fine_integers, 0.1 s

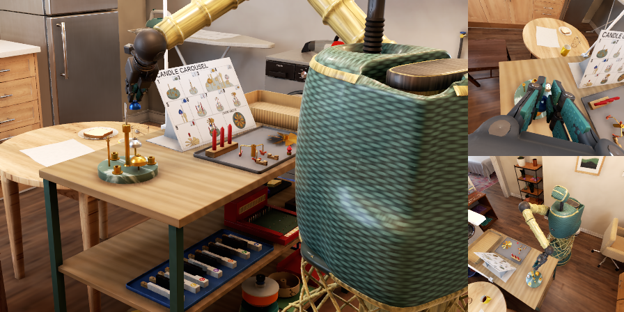R 729 239 277, 69 -15 -71, -21 -98 0, 13. Base. Camera -852 1111 708, 74 -59 -33, -62 -79 2
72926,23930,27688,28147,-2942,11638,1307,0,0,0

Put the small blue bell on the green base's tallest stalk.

75520,26847,24766,28428,-2096,11752,5,5,0,5
